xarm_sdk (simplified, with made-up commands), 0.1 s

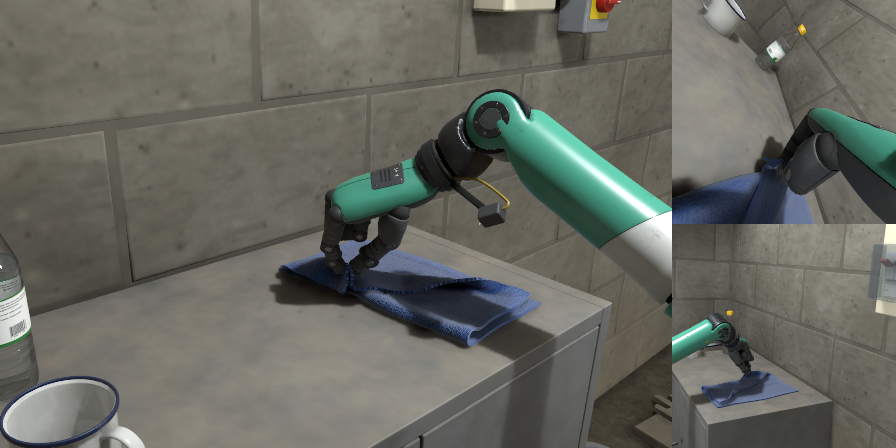R 734 109 51, 41 -9 -91, 59 79 19, 0, tips 21 48 151, 25 70 153, 9 56 79. Camera 158 631 400, 71 -61 -35, -65 -76 1
arm.set_servo_cartesian([734.4, 109.3, 50.8, 168.4, 22.4, 139.0])
arm.set_gripper_position(0)
arm.move_thumb(21.4, 48.3, 151.3)
arm.move_index(24.6, 69.8, 153.3)
arm.move_middle(8.9, 56.2, 78.6)

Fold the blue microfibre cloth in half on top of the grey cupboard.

arm.set_servo_cartesian([742.2, 98.3, 62.1, 165.7, 15.6, 135.5])
arm.move_thumb(23.8, 64.5, 145.2)
arm.move_index(27.6, 52.0, 146.2)
arm.move_middle(8.9, 56.0, 78.9)
